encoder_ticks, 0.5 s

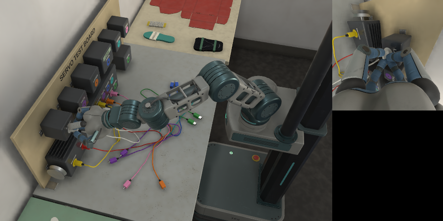R joints -84 44 41 71 36 17 60, 680 413 1053, 82 -5 -56, 36 -73 59, 12, tips 0 -23 156, 7 0 150, 0 9 150, -15 0 154. Torso joints 585. Base. Camera 223 992 1932, 15 -63 -76, -97 -24 1
1096,2554,2519,2853,2454,2243,2733,12,0,-23,156,7,0,150,0,9,150,-15,0,154,585,0,0,2048

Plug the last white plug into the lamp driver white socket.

1121,2535,2541,2821,2450,2244,2726,0,0,13,131,-25,0,119,0,-24,119,27,0,116,585,0,0,2048
